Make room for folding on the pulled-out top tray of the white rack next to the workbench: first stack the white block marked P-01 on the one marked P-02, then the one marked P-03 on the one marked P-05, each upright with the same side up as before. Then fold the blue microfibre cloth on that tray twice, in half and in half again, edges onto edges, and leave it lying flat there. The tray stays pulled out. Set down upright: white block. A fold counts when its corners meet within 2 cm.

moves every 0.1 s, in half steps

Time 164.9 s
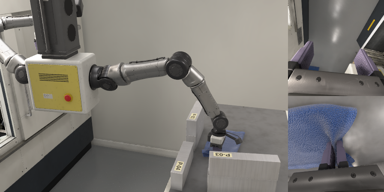C521 R581703565499600499456499410008e534591570 L340603722500600500597500475094e272562676

R510450513496500501500
R505464511
R501484506
hold
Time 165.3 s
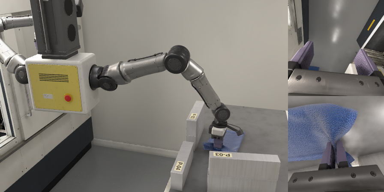C521 R583696567499600497456497410008e532586571 L340603722500600500597500475094e273562676

hold
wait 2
R512482518496500503500
R523462537491500505500
R530454550487500504500
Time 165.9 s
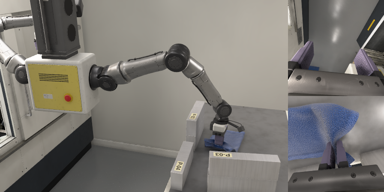C521 R585692571497600494456494410008e533584574 L340603722500600500597500475094e272562676

R533458559487500506500
R536466565485500508500
R538476567485500508500
R539488570485500508500
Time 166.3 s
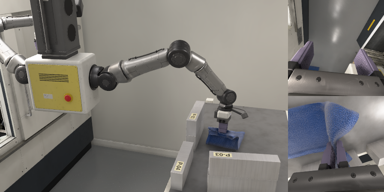C521 R593684585492598483457481412008e537583585 L340603722500600500597500475094e273562676

R541496570483500508500
R541508572483500508500
R538520569485500508500e525582523
R528526552489500507500
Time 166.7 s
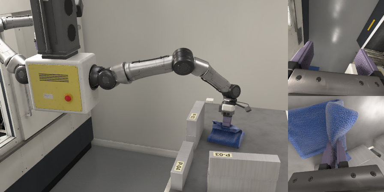C521 R601685600486595471458467415008e542597593 L340603722500600500597500475094e273562676

R521526537494500503500
R518526535494498503500e507590491
R515526528494498503500e501612480 Le502500500
R512530518496500501500
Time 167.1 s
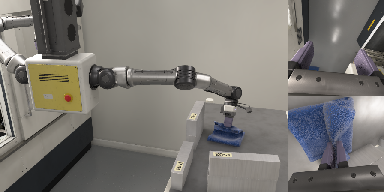C521 R605691607483592465460461417008e544617591 L340603722500600500597500475094e273562676

R512532516
R510536517496500501500
R510538519
R506534517
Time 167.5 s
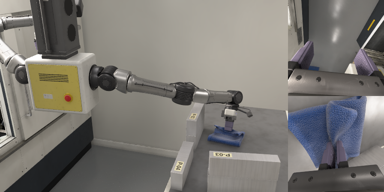C521 R607699610481591464459459418008e543637596 L340603722500600500597500475094e273562676

R503518508498498500500
hold
hold
hold
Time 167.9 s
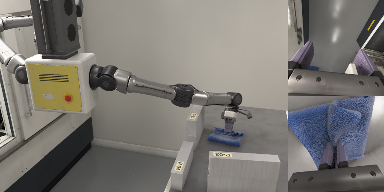C521 R608701611482591463460458418008e543639599 L340603722500600500597500475094e273562676

hold
R498486498
R495470495498498500500
R493464493
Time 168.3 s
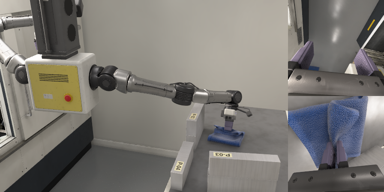C521 R607697611482591462461458418008e543636596 L340603722500600500597500475094e273562676

R491472495500498502500
R496496499498498504500
R501522504496498503500
R499536506496498503500
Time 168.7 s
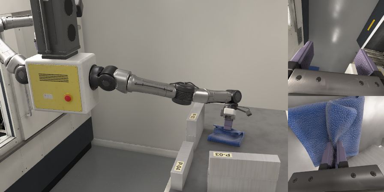C521 R606698611481590460463455419008e543636595 L340603722500600500597500475094e273562676

R501530504496498501500
R502516502
R500506500498500500516
R500496500
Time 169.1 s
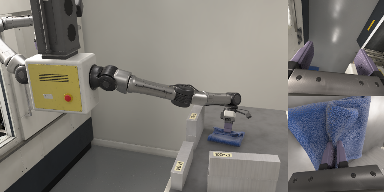C521 R606701611481589458463454419008e543640599 L340603722500600500597500475094e273562676

R500494502500500500534
R500490500
R500486500500500500538
R500484498
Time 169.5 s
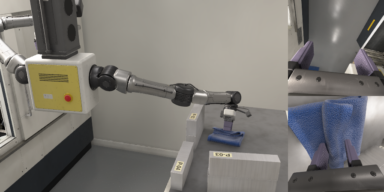C521 R606698611481589458463454419044e543638598 L340603722500600500597500475094e273562676

R500488500
R500494500
hold
hold
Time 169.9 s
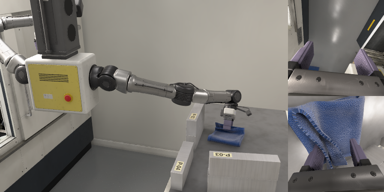C521 R606697611481589458463454419060e543637597 L340603722500600500597500475094e273562676

hold
hold
hold
hold
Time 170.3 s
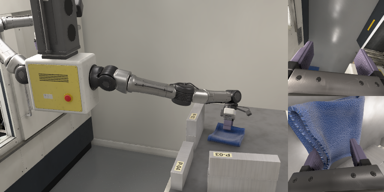C521 R606697611481589458463454419060e543637597 L340603722500600500597500475094e273562676

hold
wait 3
R505498509504500499512
R508498517511500495534
R510498519513502494500
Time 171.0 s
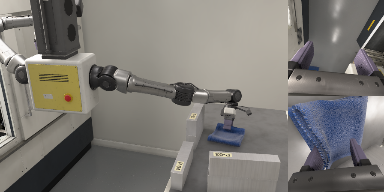C521 R607697613482591462462458418060e543637598 L340603722500600500597500475094e273562676

R510498517513502494500
R511496522519502490500
R512488520522504489500
R509464511517504492500
